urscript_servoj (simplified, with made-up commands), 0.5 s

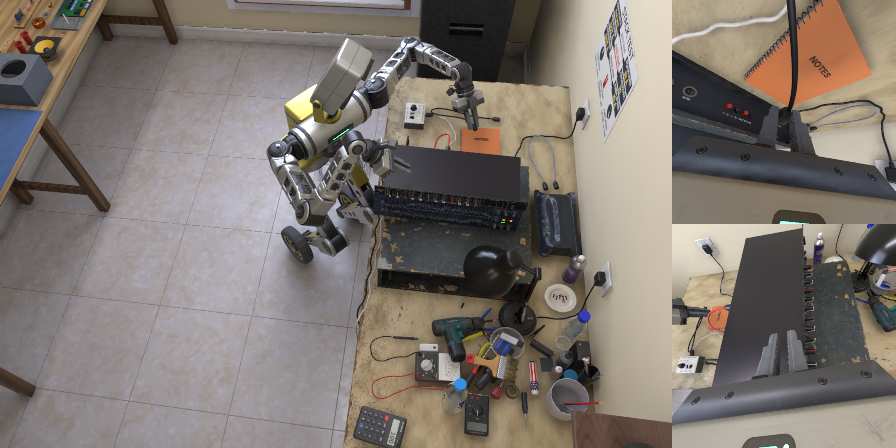R joints 97 18 -38 94 -100 99 21, 455 -11 1124, 46 58 -67, 78 -62 0, 12. L joints 106 114 -88 122 97 -71 -6, 345 453 873, 58 -14 -80, 25 97 1, 17. Torso joints 228. Base. Camera 1209 -792 2587, -43 29 -85, 63 77 -6
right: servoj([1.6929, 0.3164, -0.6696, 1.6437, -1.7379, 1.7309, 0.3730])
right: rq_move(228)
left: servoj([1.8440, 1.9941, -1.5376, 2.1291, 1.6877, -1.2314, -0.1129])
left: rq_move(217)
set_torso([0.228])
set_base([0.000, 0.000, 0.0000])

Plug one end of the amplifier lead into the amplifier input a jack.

right: servoj([1.6963, 0.3151, -0.6688, 1.6400, -1.7370, 1.7324, 0.3718])
left: servoj([1.8661, 1.9210, -1.6190, 2.3595, 1.8021, -1.1596, -0.2201])
left: rq_move(255)
set_torso([0.227])
